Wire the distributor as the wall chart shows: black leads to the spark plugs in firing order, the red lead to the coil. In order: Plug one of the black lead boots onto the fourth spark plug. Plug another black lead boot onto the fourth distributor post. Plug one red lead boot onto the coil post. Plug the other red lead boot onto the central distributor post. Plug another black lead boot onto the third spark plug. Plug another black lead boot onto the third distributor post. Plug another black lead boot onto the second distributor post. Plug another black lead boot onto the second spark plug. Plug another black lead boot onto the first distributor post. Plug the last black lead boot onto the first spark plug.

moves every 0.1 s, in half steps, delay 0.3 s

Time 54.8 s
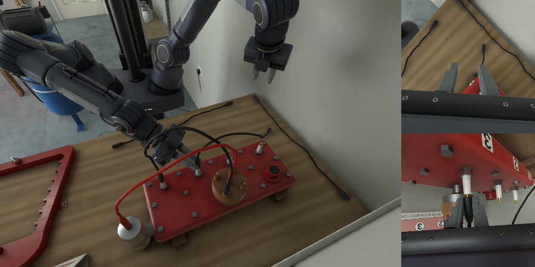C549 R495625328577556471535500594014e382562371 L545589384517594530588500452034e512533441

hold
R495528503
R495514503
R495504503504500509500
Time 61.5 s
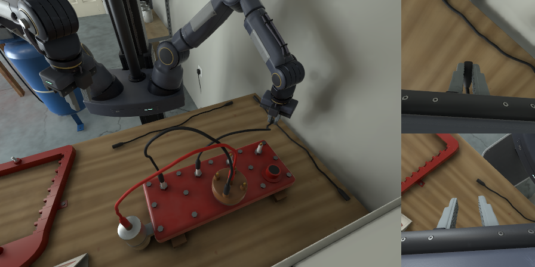C549 R415590356476597509537500593034e364534395 L565637384510599513582499443013e526545440

L445444403468498521500
L442450399469500522500
L441452397467500523500
L442456399468500521500
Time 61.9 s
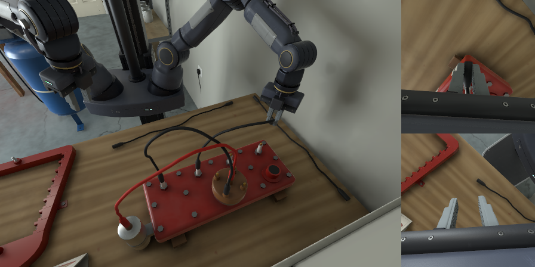C549 R415590356476597509537500593034e364534395 L555621366495600493583500444013e525544440

L440458396466500522500
L443464396466502522500
L443468396465500523500
L443474401466500522500
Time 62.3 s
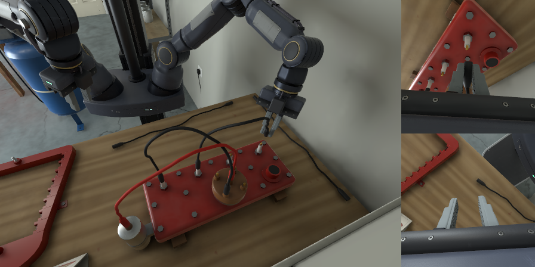C549 R415590356476597509537500593034e364534395 L544612345480594471583500444013e527548435

L447482410470498519500
L455496422476498515500e515540464
L463508438483498511500
L474518460490500506500
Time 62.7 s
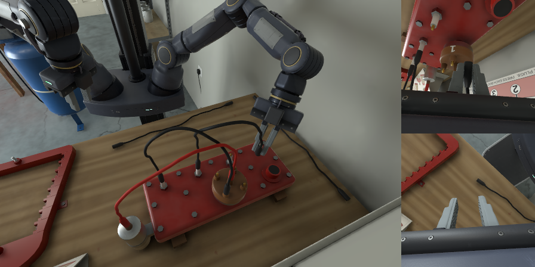C549 R415590356476597509537500593034e364534395 L533605324466580451582500443013e530554428

L480520477
L489512490
hold
hold
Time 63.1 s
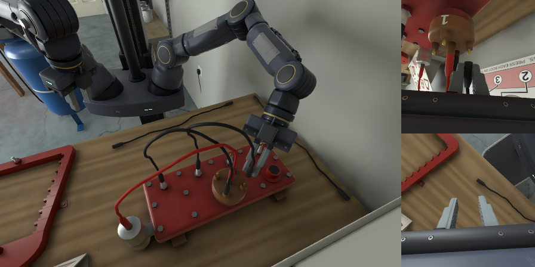C549 R415590356476597509537500593034e364534395 L525607310460570441583500444013e532561421

hold
L499502503502498499500
L500508504503498498500
L499512506
L498512504
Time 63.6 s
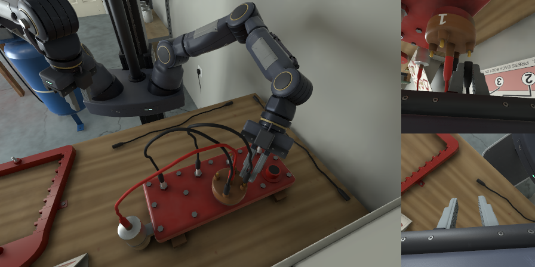C549 R415590356476597509537500593034e364534395 L524608309460570441583500444013e532562420

L498510504
L497506502
L497506502
hold
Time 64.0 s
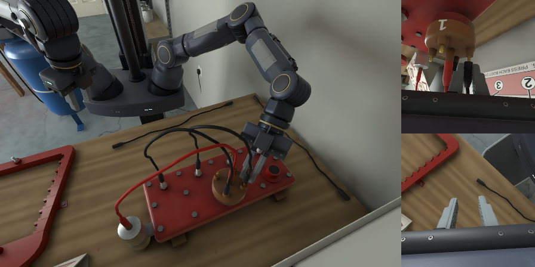C549 R415590356476597509537500593034e364534395 L525611309461571442583500445013e532562420

hold
L497510502
L498514504
L498524504
L498534504
L498544504
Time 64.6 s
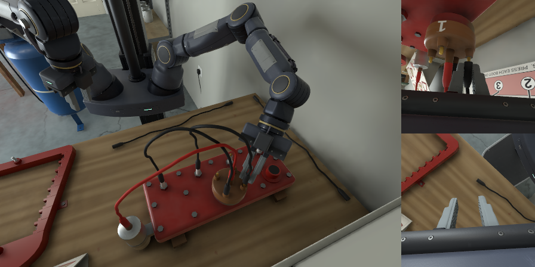C549 R415590356476597509537500593034e364534395 L525611309461571441583500445013e532562420

L497552502
L497558502
L498562501
hold
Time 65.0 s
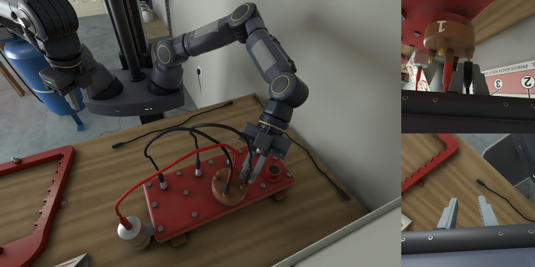C549 R414590356476597509537500593034e364534395 L525611309461568439583499445013e533563421

hold
hold
L498532504
L499506506
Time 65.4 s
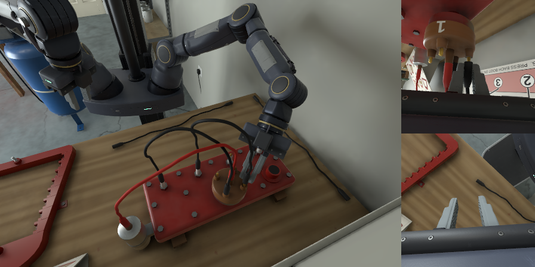C549 R414590357476597509537500593034e364534395 L525611309460567437584498445013e534564422

L499500506
hold
hold
hold
L496496500
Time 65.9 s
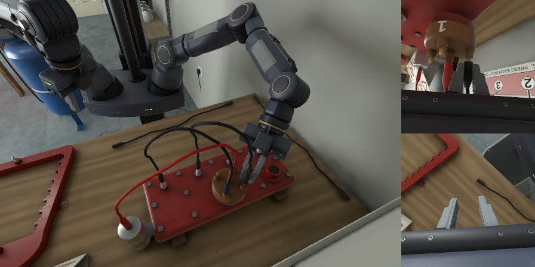C549 R414590355476597510537500593034e364534395 L525611309461571441583500445013e532562421

L495492496
L494494494
L496502498
L497508502
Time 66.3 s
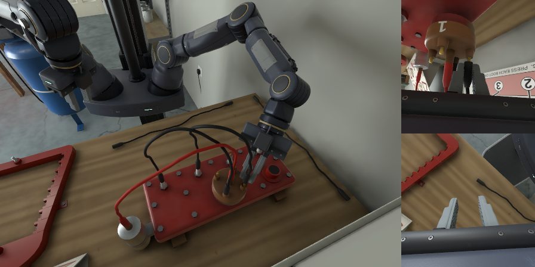C549 R415590356476597509537500593034e364534395 L525611309461571441583500445013e532562420

L498510504
hold
hold
hold
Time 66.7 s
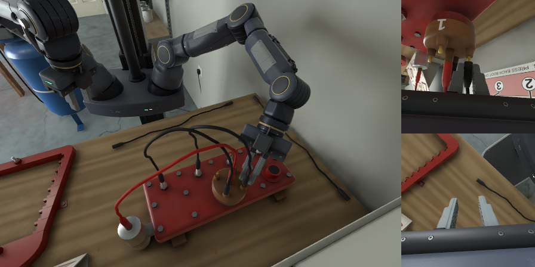C549 R415590356476597509537500593034e364534395 L524612308461571442583500445013e532562420

L498504504
L497508502
L497518502
L497526502
L497534502502502499500
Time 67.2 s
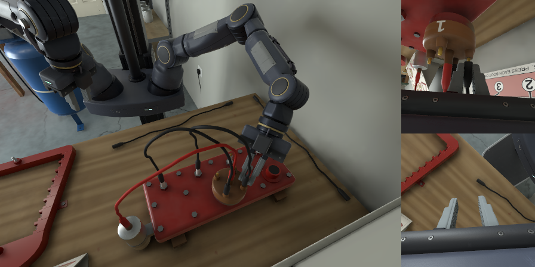C549 R415590356476597509537500593034e364534395 L524612308461571441583500445013e532562420

L497540502
L497538502
L497542502
hold
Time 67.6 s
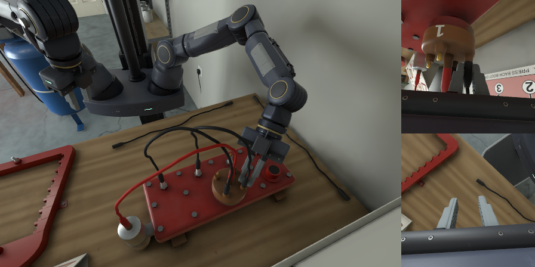C549 R414590356476597509537500593034e364534395 L524614308461570440583499444013e533563420

hold
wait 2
L497528502
L497514502
L497504502
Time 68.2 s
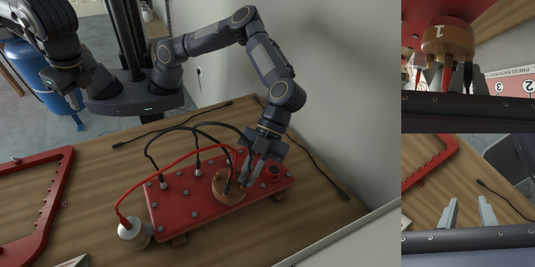C549 R414590356476597509537500593034e364534395 L524614308460568439583499445013e533564420

L497496502
L497494502
hold
hold
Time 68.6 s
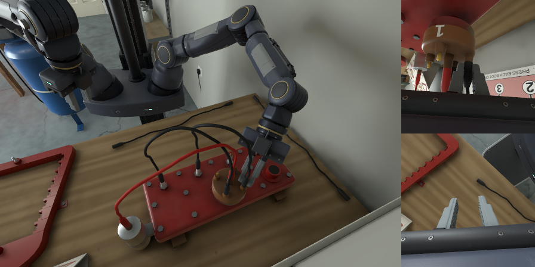C549 R414590356476597509537500593034e364534395 L524614308460570441583500444013e532564420

hold
hold
L497496502500500500512
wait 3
L499500503
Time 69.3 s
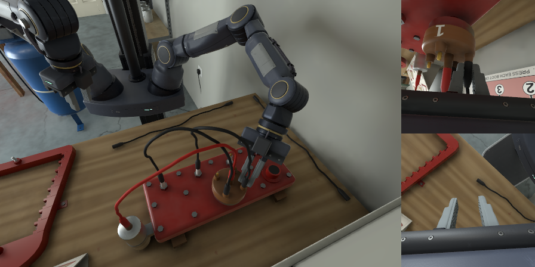C549 R415590356476597509537500593034e364534395 L524614308461571442583500444013e532563419

hold
L500498504
L505486516
L510472534503502498500
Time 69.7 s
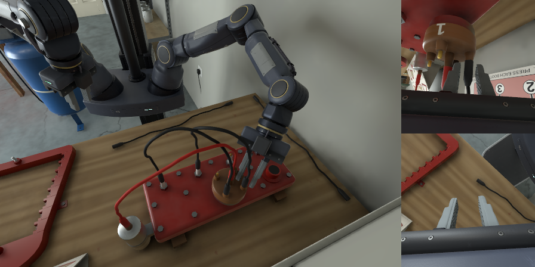C549 R414590356476597509537500593034e364534395 L524613308461571442583500444025e532563419

L516466561511504491500
L514472584519506485505
L510486605528510480500
L506500617533514477500e478450547
